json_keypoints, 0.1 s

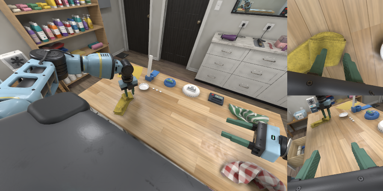R 464 -143 1017, 17 92 -34, 98 -18 -2, 68. L 503 386 882, 1 0 -100, 85 -53 1, 35. Base. Head 32 47. Camera 137 42 1392, 58 36 -73, 53 -85 0
{"right": {"points": [443.9, -253.5, 1058.0, 420.3, -134.5, 1017.6, 507.1, -150.6, 1016.1]}, "left": {"points": [502.5, 386.0, 1002.3, 526.7, 371.1, 882.4, 479.8, 400.6, 882.1]}, "base": [0.0, 0.0, 0.000], "head": [0.560, 0.819]}

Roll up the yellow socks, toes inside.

{"right": {"points": [443.9, -253.5, 1057.9, 420.3, -134.5, 1017.6, 507.1, -150.6, 1016.0]}, "left": {"points": [502.1, 385.9, 992.6, 526.4, 371.1, 872.8, 479.5, 400.5, 872.4]}, "base": [0.0, -0.1, 0.000], "head": [0.560, 0.821]}
